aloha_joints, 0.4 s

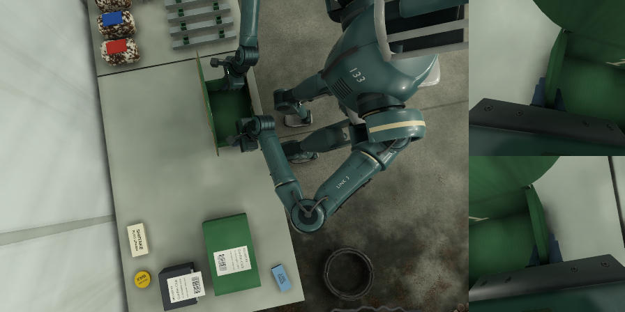R joints 108 24 -127 112 -112 54 -89, 472 -87 841, 40 4 -92, 9 -100 0, 9. L joints 91 41 -107 119 -122 74 -89, 452 142 841, 40 3 -91, 9 -100 0, 9. Torso joints 337. Base. Camera 480 335 1822, -2 -14 -99, -99 11 0
[1.581, 0.710, -1.866, 2.079, -2.137, 1.297, -1.556, 0.08, 1.891, 0.421, -2.217, 1.951, -1.956, 0.946, -1.546, 0.08, 0.337, 0.000, 0.000, 0.000]

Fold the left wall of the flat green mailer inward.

[1.589, 0.768, -1.871, 2.031, -2.122, 1.249, -1.654, 0.06, 1.863, 0.349, -2.189, 1.853, -1.921, 0.946, -1.575, 0.05, 0.336, 0.000, 0.000, 0.000]
